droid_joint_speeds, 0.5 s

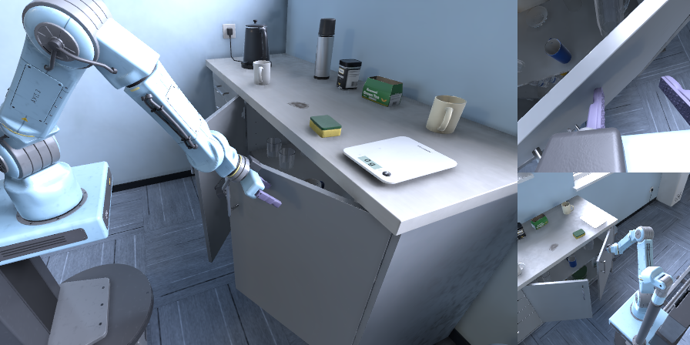R joints 47 44 29 117 5 -25 -21, 613 -210 790, 74 -8 -67, -10 -99 1, 72. Torso joints 401. Base. Camera 370 -764 1223, 31 78 -54, 93 -37 -1

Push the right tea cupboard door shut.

[-0.22, 0.42, 0.12, -0.38, 0.03, -0.68, 0.17, 0.01, 0.000, 0.000, 0.000, 0.000]
